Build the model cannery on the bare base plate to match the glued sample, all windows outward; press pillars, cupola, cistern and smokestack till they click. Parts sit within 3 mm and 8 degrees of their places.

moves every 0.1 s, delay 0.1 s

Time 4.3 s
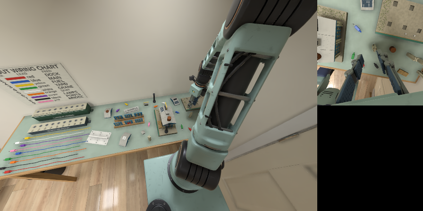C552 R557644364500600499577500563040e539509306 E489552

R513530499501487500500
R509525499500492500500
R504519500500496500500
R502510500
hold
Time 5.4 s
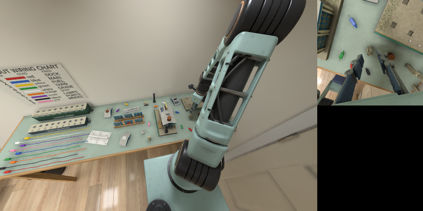C552 R562659364500600500566500575040e547517316 E489552

R499522500
R500517500
R500512501
R500506500
hold
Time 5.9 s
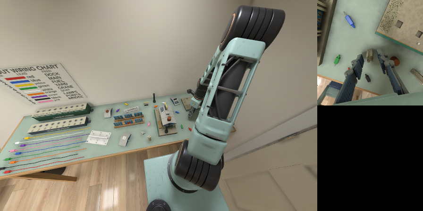C552 R562669364500600500566500575040e549523322 E489552

hold
R500500500500500500460
hold
hold
hold
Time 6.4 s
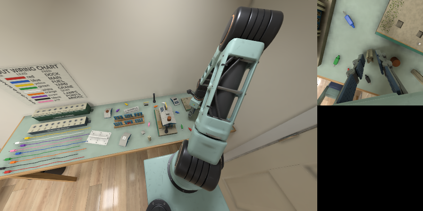C552 R562670364500600500566500575028e549523323 E489552

hold
hold
hold
hold
R500489501
R501478503500501500500
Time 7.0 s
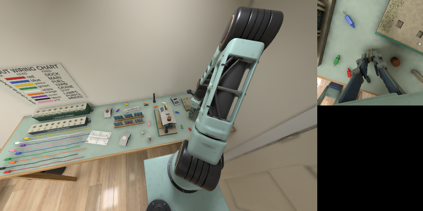C552 R562669364500600500566500575015e549523323 E489552

R508472512500504500500
R515472524500508500500
R521479533500512500500
R525486539500516500500
R527494541500517500500
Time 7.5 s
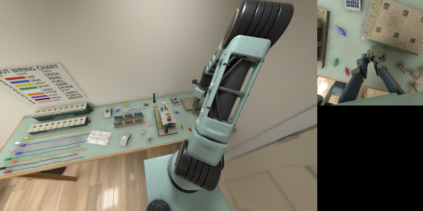C552 R569656375500600500576500565015e548520319 E489552

R527498542501517500500
R527499543501518499500
R527500543501518499500
R527502542501517499500
R527504542501517500500
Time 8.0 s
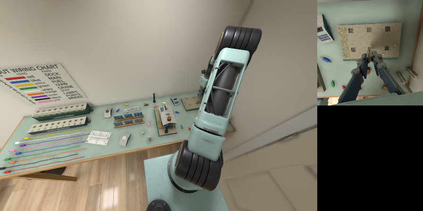C552 R585655398500600499593500536015e552533331 E489552

R526508540501514500500
R523512535501509499500
R515515524502505499500
R507516511
R503509504
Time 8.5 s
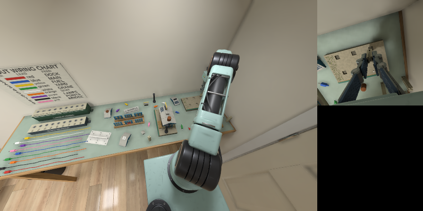C552 R596661415500600499598500518015e558556342 E489552

hold
R500500500500500500500
hold
hold
R500503499
R499506499499500499500
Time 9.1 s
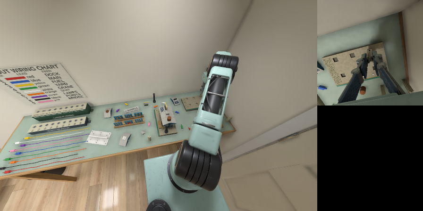C552 R596662416500600500598500518015e559558343 E489552

R499507499
R500505500
R500505500
R500505500
R500504500
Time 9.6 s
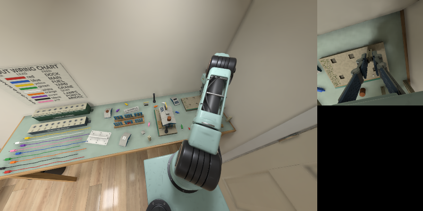C552 R596666415501600499598499518015e558560344 E489552

hold
hold
hold
R500499500500500500515
R500500500500500500513
R500500500
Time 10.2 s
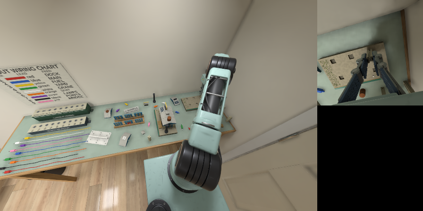C552 R596666415501600499598499518019e558560344 E489552

hold
R500494500
R500484500
R500476497500501500500
R501473493500503500500
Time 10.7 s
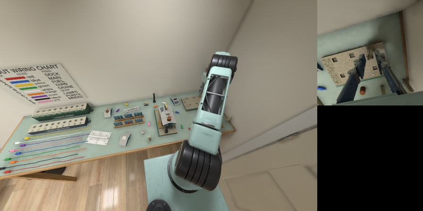C552 R596662415501600500598499517028e558559343 E489552

R504477485500510500512
R507486475500522501500
R507493469500531501500
R507497469500535500500
R506498471499536500500
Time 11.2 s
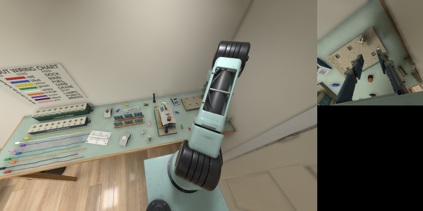C552 R598653403501600500598499480040e556545337 E489552

R507499472499536501500
R507500471499536501500
R507500471500536500500
R506500471500536500500
R507501471499536500500
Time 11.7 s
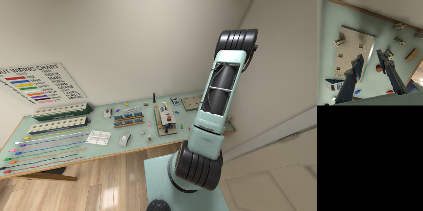C552 R602653387500600500562500422040e553535333 E489552

R508502470499535500500
R507503469500531501500
R506505473500523500500
R505509481499511500500
R502509490499504500500
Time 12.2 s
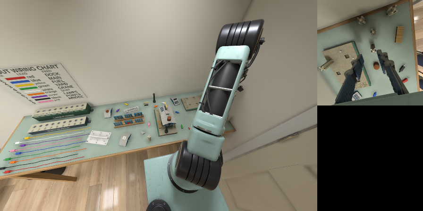C552 R605655372500600500513500401040e551530329 E489552

R501505496
hold
hold
R507494503500496497485
R515488506501492494500
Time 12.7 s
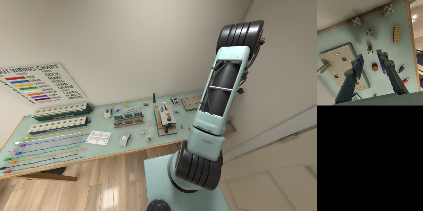C552 R606657370500600500511499401040e552530329 E489552

R524489511503487488500
R532496514505481483500
R535501516506479482500
R534504515507482484500
R524509510505488490500
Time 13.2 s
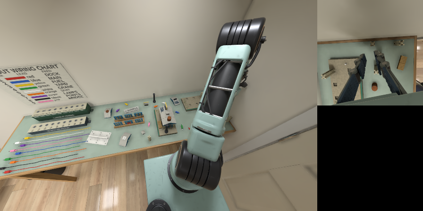C552 R622653377525596511540500409025e551529328 E489552

R513512505502494495500
R505508503
R501504501
hold
hold
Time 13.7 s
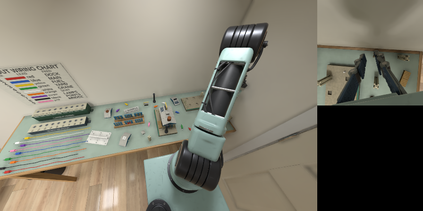C552 R627657379530594516548500412025e554531329 E489552

R493493497499503502515
R485487493498507506500
R474488488495513511500
R466494485493518516500
R464500485494520518500
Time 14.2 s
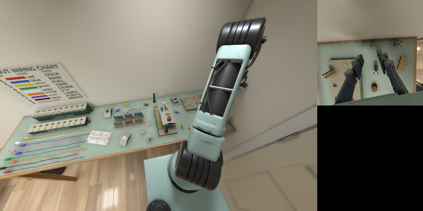C552 R619653375520598508535500406040e551529328 E489552

R467504485496519517500
R477509489497513512500
R487512494498505506500
R494509498
hold
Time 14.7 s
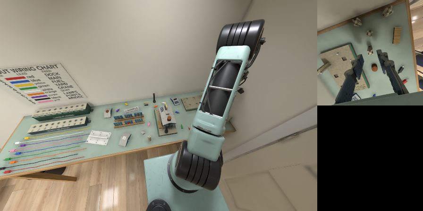C552 R606657370500600500512500401040e551530329 E489552

hold
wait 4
R501500500
hold
hold
hold
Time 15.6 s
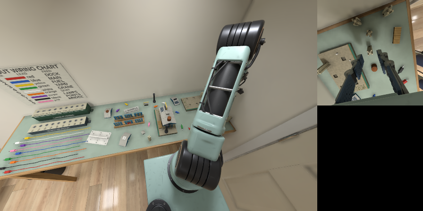C552 R606657370500600500512500401040e552530329 E489552

R500509500
R499518500501501500500
R500523500
R500523500500500500500
R500519500
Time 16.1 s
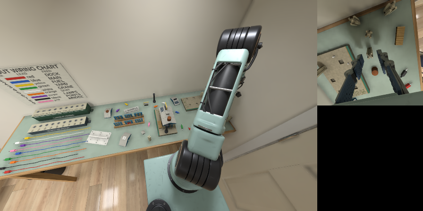C552 R606665369500600500511500401040e554533331 E489552

R500514500
R500507500
hold
hold
R500500500500500500460
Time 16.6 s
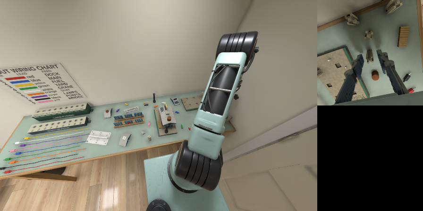C552 R606670370500600500512500401040e555537333 E489552

hold
hold
hold
hold
hold
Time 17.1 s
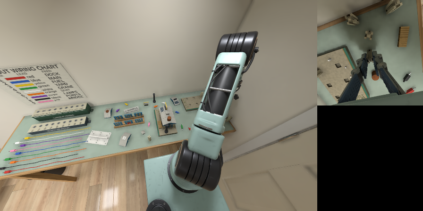C552 R606670370500600500512500401015e555537333 E489552

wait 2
R499488500
R496476503
R486470512
R475471522500499500500
R466479531
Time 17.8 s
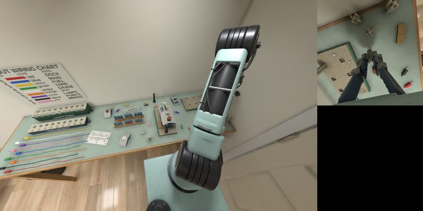C552 R603661372500600501512501401015e551532331 E489552

R462488536499498500500
R460496537
R459499537500498500500
R459501536501498500500
R459503537501498501500
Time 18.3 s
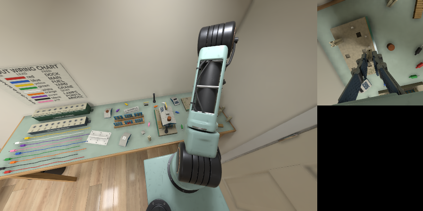C552 R583655391501600499515499401015e538533336 E489552

R462507535
R466511531500499500500
R477515521
R489516510
R497510503
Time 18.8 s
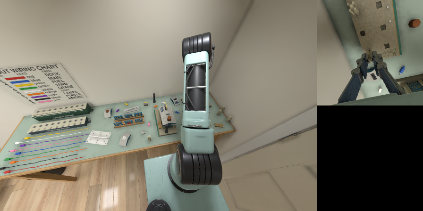C552 R565660408501600499517499401015e529542343 E489552

hold
hold
R500503501
R500506502
R500506501
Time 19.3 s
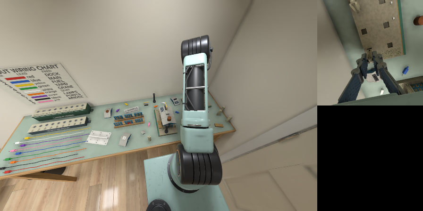C552 R564663409500600500517500401015e529544344 E489552

R500505500
R500506499
R500506500
R500504500
hold
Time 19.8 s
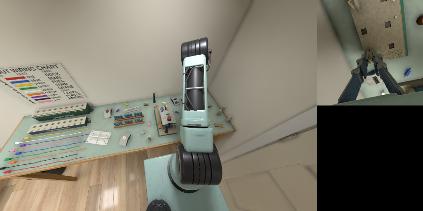C552 R564666409500600500517500401015e530546345 E489552

hold
R500499500500500500515
R500500500500500500513
R500500500
hold
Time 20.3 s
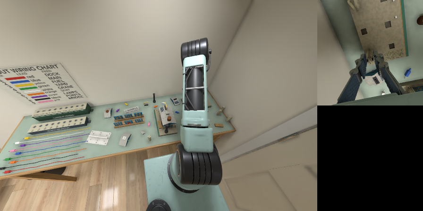C552 R564666409500600500517500401027e530546345 E489552

R500498500
R500489500
R501479500
R505474497500499500500
R511475492500497500512
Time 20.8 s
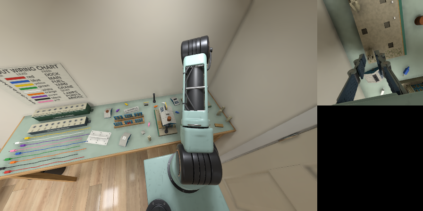C552 R564662409500600500517500401028e529544344 E489552

R526482482500491499500
R539490471500483497500
R548495465502476496500
R551497464503471496500
R552499463503469495500
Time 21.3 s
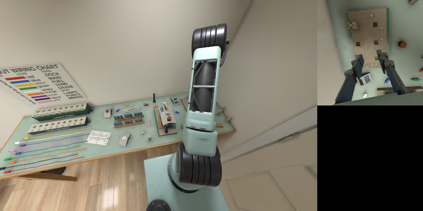C552 R580653398504600502540500409040e537533336 E489552

R552500463503469495500
R550500464503469496500
R551500464504470497500
R546502467504476498500
R541504471502483498500
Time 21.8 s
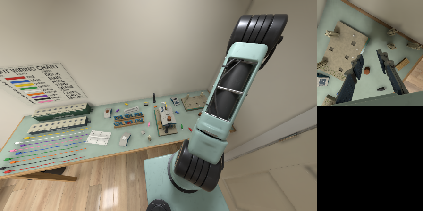C552 R607653377507599512584501446040e557525321 E489552

R527508481501490499500
R515511489
R506508496
hold
hold
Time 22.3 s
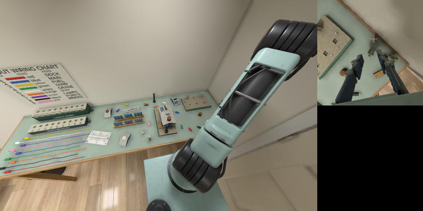C552 R620657368506599516592501461040e569527314 E489552

hold
R499509500
R499519500500499499500
R500524500
R500522500
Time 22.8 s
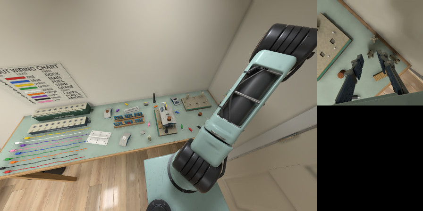C552 R620662368507599516592500462040e570529315 E489552

R500518500
R500513500
R500507499
hold
hold
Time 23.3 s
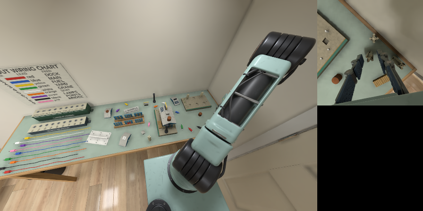C552 R620670367507598516592500462040e573533318 E489552

R500500500500500500460
hold
hold
hold
hold
hold
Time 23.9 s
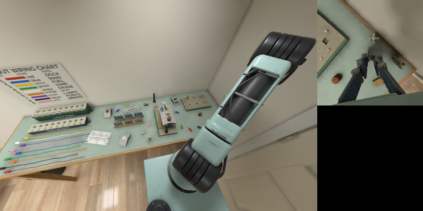C552 R620670367507598516592500462016e573533318 E489552

hold
hold
R499490501
R498479502500499500500
R491472509500497500500
R482472519500494500500
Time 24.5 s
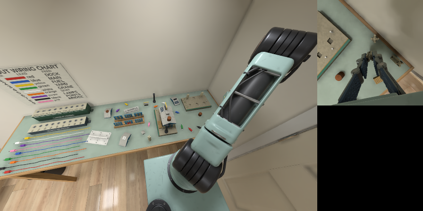C552 R619664368507598516593500463015e571531317 E489552

R474478528499490500500
R469486533499487500500
R467494535500485500500
R467497536501485500500e486505514
R467499535500486500500e487507516
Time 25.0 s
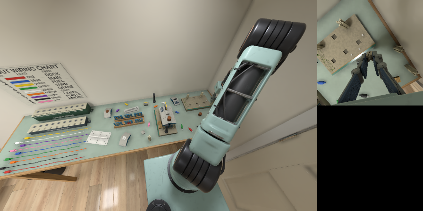C552 R604655385503599517599499485015e563527320 E489552

R466500535500486500500e489508515
R467502535501485500500
R467504535501485500500
R469507533501489499500
R473511529501493500500
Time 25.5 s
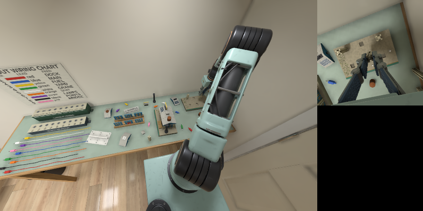C552 R586656405499599517599499512015e556533329 E489552

R483515518501496500500
R493515507
R498509502
hold
hold
